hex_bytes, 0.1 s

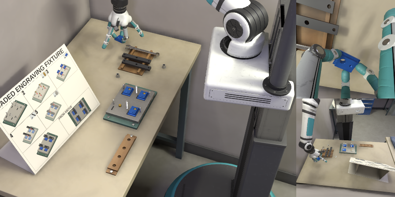R -116 1282 1722, 0 100 0, -49 -1 87, 38, tips 0 -27 146, 101 -33 139, 17 23 146, -15 21 146, -95 -31 143. Base. Camera 1364, 1 70 72, 100 -1 0

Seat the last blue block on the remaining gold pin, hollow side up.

8CF6F28037F87EE666D998008008008008008007ED8037FE8128057FA800800800800800800
